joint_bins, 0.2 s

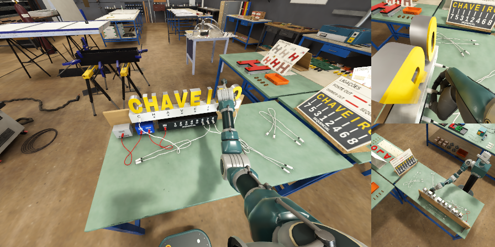R joints 42 12 7 72 -15 -88 91, 694 -366 153, 51 21 -83, -6 -96 -28, 0, tips 14 36 106, 18 57 109, 7 45 63, -10 43 56, -22 41 51. Torso joints 767. Base. Head -11 46. Camera 130 -20 670, 68 -14 -72, -20 -98 0

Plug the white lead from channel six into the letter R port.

125 128 129 134 128 126 127 0 127 124 131 127 132 133 128 128 128 128 128 128 128 128 128 128 128 128 128 128 128
